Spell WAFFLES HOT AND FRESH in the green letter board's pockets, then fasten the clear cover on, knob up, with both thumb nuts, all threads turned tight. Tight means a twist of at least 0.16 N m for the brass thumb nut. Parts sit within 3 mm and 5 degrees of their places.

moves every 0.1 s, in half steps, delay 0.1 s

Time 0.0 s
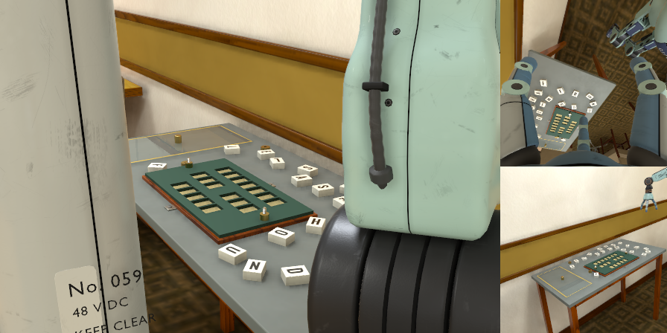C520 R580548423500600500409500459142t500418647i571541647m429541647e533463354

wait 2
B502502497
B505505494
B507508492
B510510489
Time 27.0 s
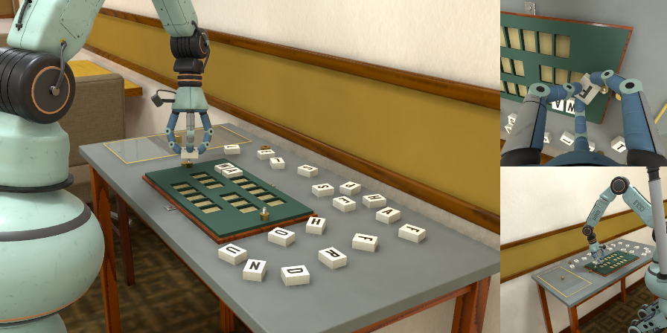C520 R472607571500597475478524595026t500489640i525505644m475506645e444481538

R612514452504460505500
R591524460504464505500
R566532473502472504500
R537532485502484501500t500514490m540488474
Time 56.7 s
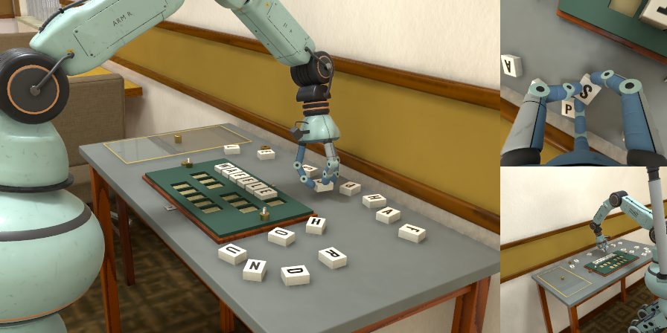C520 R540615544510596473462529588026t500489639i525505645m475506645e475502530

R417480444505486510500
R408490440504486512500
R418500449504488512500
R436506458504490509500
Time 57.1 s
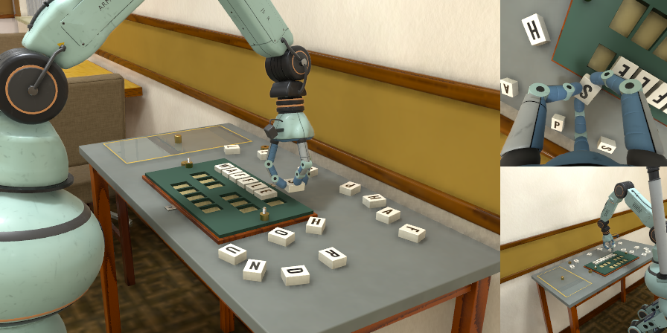C520 R522613532506597477452522585026t500489639i525505645m475506645e466488523

R460510473503494507500
R478512486
R492508495499498502500
R498504499
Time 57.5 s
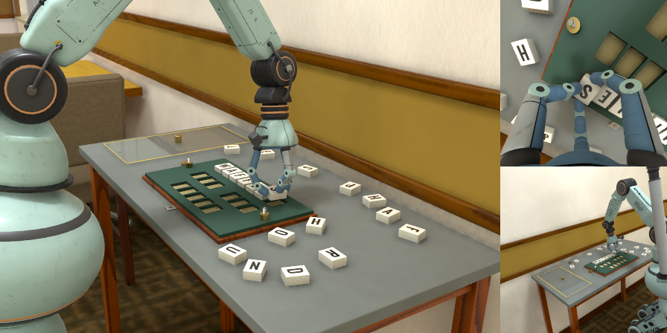C520 R516615528504598479448520583026t500489639i525505645m475506645e465486521

R502500501499500502500
hold
R500500500
hold
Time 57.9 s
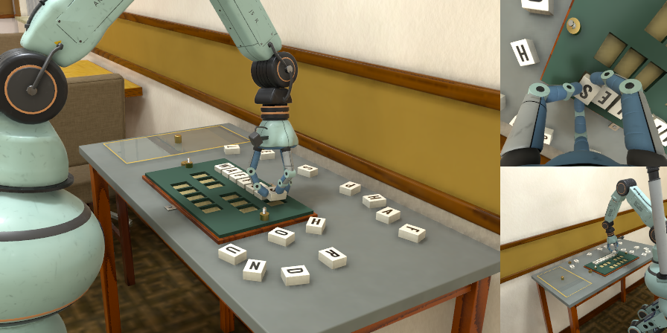C520 R516615528503598478448520583026t500489639i525505645m475506645e465486521

hold
hold
R501504498499502497500
R502506497498502496500
R501508498
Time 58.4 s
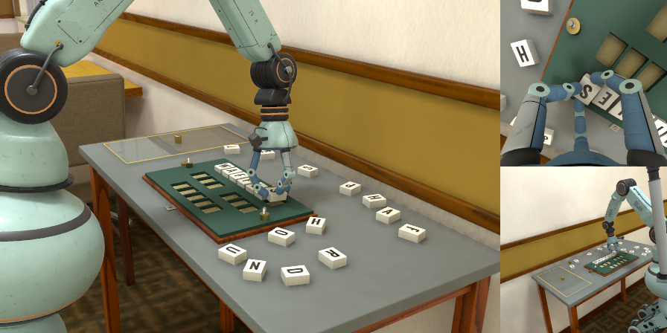C520 R516616528504597478449521583026t500489639i525505645m475506645e465486521

R501508498
R503506499
R506504499498502499500t500510493i468489481m533489481
R503506499497502493500t500504498i488496496m512496496
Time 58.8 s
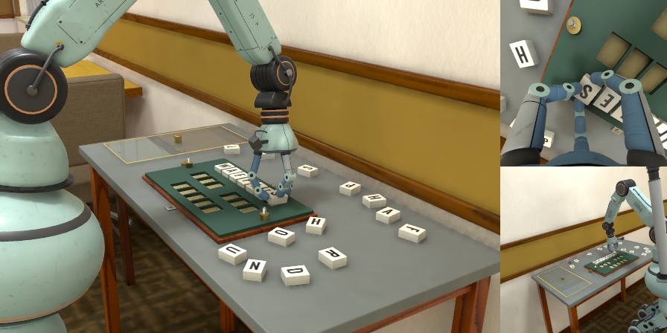C520 R517617528505597477450522584026t500489639i525505645m475506645e466488522

R497506501496500488500t500499500i501500500m499500500
R494508501494500482500t500497501i502501500m497501500
R493508500493500481500t500495501i503502500m496502500
R494502501t500485504i505507500m494508501
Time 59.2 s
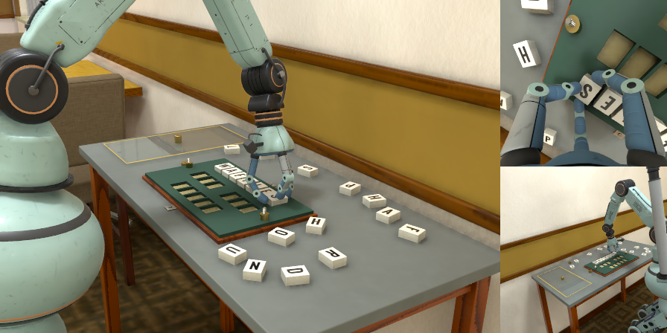C520 R516619528515595473453531583031t500486640i528506645m472506645e464487524

R497494501498500496500t500484505i505511501m493509502
R500484500t500486505i505512502m493510502
R500480500t500492503i504510502m496510502
R500486500t500495502i499503501m503504501
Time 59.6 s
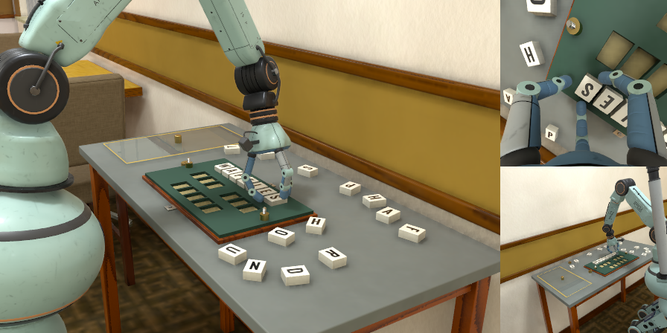C520 R516616528517595472454533582056t500469646i533518647m465517647e462485524

Ri497499500m505500500
hold
Rt500499500
R501498498500498500500t500495500i503501500m497501500
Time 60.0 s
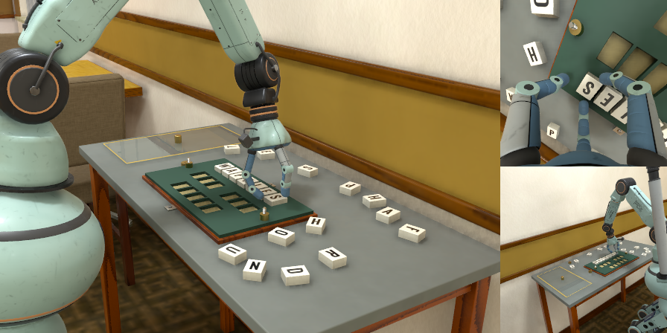C520 R516615528517595472454533582053t500466647i530518647m470518647e462485524

R509488489502490501500
R519480477502480501500
R537482455503464502500i501501500m499501500
R552488436504450505500
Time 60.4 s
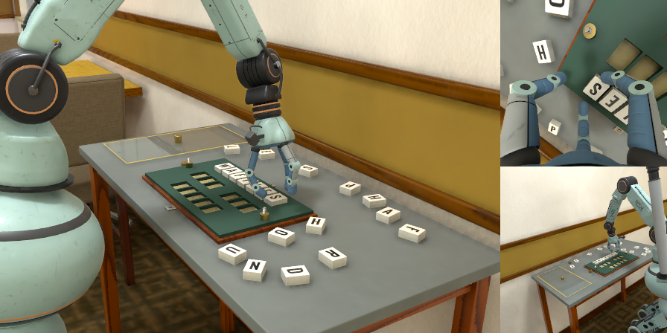C520 R521612523520595476441531575061t500462647i533519647m467519647e462482519

R562496423504442505500
R567502419504438505500
R560508426502444504500
R549512441502452504500
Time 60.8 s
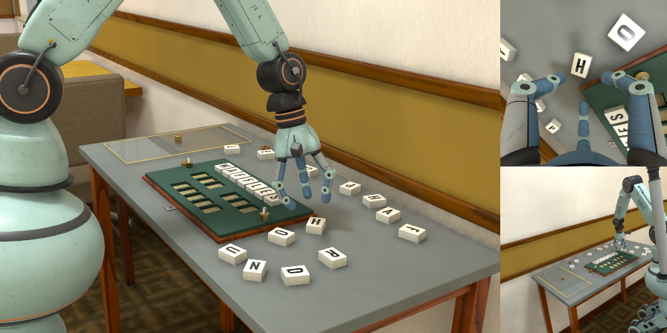C520 R534613507523597489414526545061t500462647i533519647m467519647e468483509

R531516461501466503500
R513518482499482502500
R505512496
R500506500500496500500
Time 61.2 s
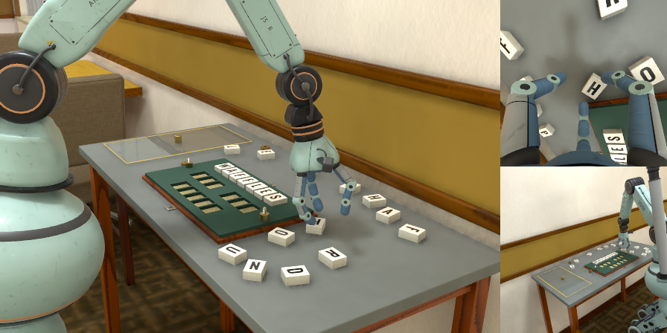C520 R538616502523597493408524530061t500462647i533519647m467519647e471486505

R500500500500498500500
hold
hold
hold
R498512499
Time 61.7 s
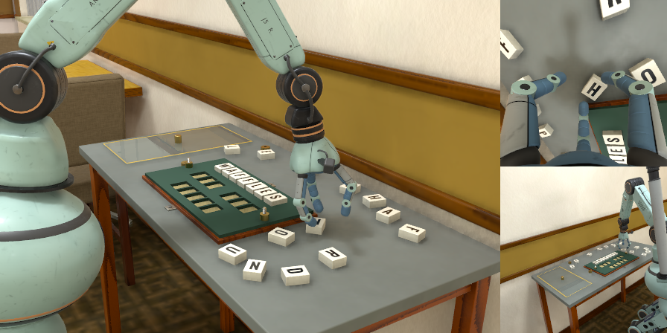C520 R539616502523597493407524529061t500462647i533519647m467519647e472486505

R497520501
R499522502
R500518500t500507500i495497500m506497500
R500512500t500513500i489494500m511494500
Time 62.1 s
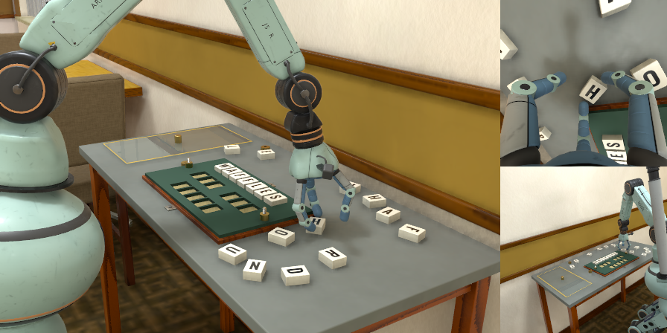C520 R538620502523597493407524529060t500462647i533519647m467519647e474489505

Rt500513500i489494500m511494500
R500500500t500513500i489494500m511493500
Rt500502498i494497497m506497497
Rt500510494i481491490m520490490
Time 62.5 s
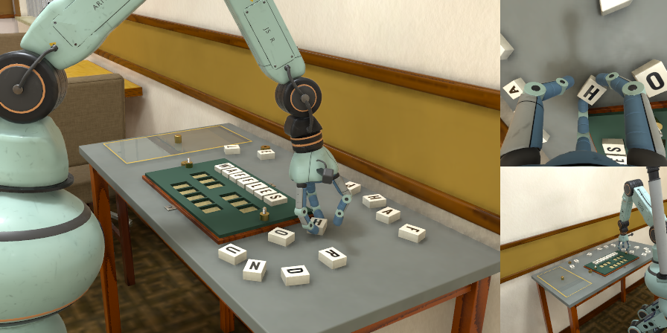C520 R538620502523597493407524529038t500478647i527513648m474513648e474489505

Rt500520487i467484479m533484478
Rt500525484i460481471m541481470
Rt500517489m540485472
Rt500515491i460485473
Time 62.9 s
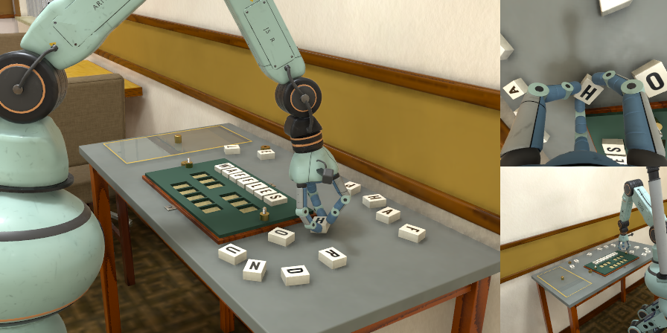C520 R538621502523597493407524529027t500488640i525507645m475507645e474489505

R499496502t500514492
R493482507499504502500
R481470519499508502500
R459468543499514502500m540486473
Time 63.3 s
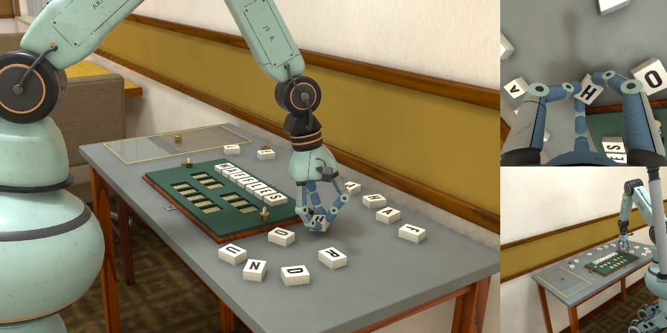C520 R537618503522597492408524531027t500488640i525507645m475506645e472487506

R439472564500522504500i460486473
R423478582499526506500
R416484589499528506500
R412490592499528506500
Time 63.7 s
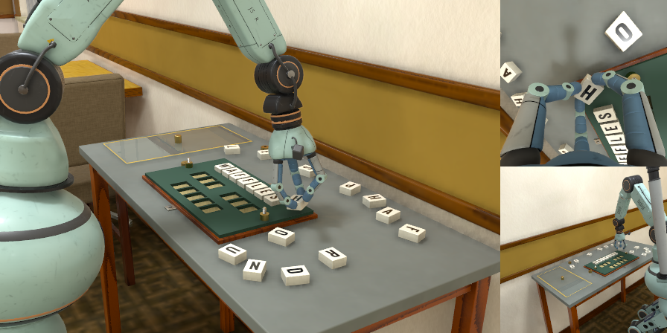C520 R523613517518598488413522545027t500488640i525507645m475506645e462481515

R412494592500526507500
R411496593501526506500i459486473m541487473
R411500593501528506500
R411500593502528508500
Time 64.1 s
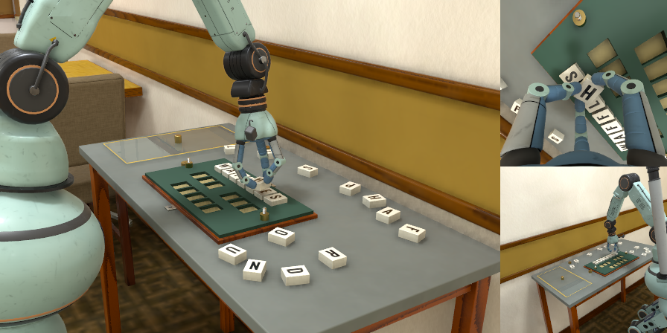C520 R504611537512598484424520561027t500488640i525507645m475506645e453478524

R411502593502528508500i459487472m541487472
R410504595503528507500
R412508592503528507500
R424512577503526507500
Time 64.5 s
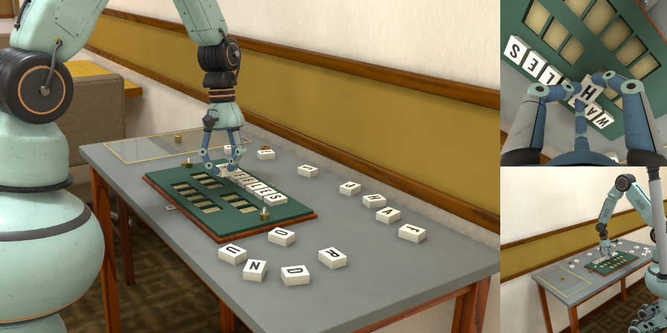C520 R484612557505598484437516576027t500488640i525507645m475507645e447479532

R440516562501522506500t500513492
R465518537501514506500
R483518520502508504500
R493510507m542488472
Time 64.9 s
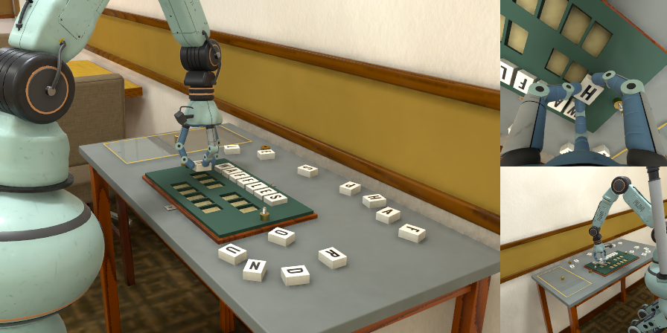C520 R474614567500599483447514584027t500488640i525507645m475507645e445482537

hold
R500500500t500513493i458487472
hold
hold
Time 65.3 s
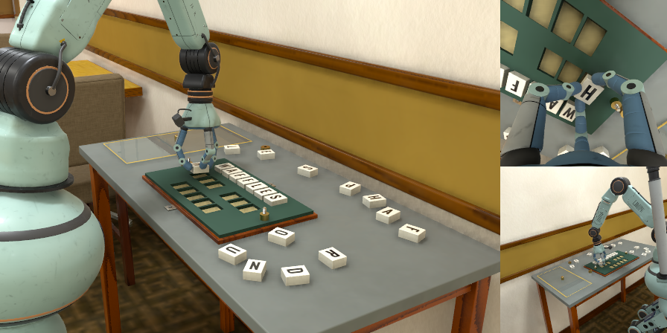C520 R473616568499599484448513584027t500488640i525508645m475507645e446483538

hold
R502500497514498508500i458487471
R505500496525496513500
R508502495518496509500m542488471
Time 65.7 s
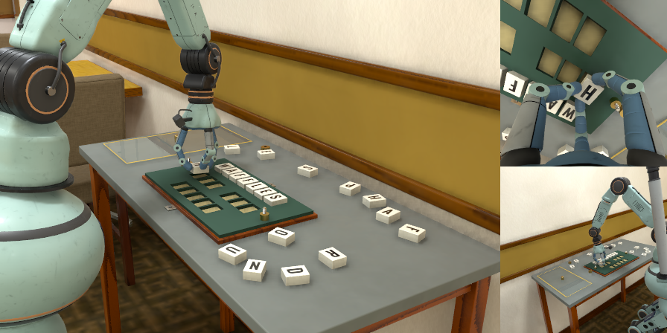C520 R473616568496599491447505585027t500488640i525508645m475507645e447481535

R504506498
R500510500t500512493
R500510500
R503506499
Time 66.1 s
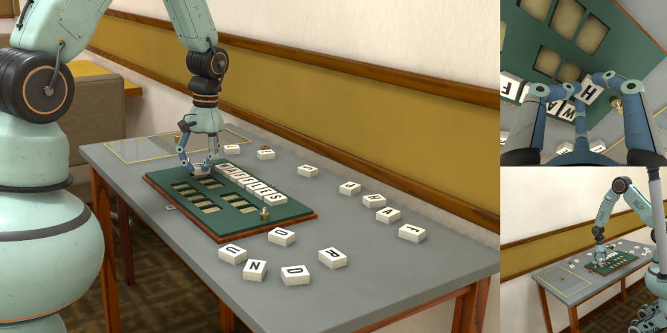C520 R473617568493600496446500584027t500488640i525508645m475507645e449482535

R506504499t500509495i466486479m533486479
R503504499497502493500t500503498i487496495m513496495
R499506502495502485500t500499500i501501500m499501500
R496506502493500481500t500497500i502502500m497502500
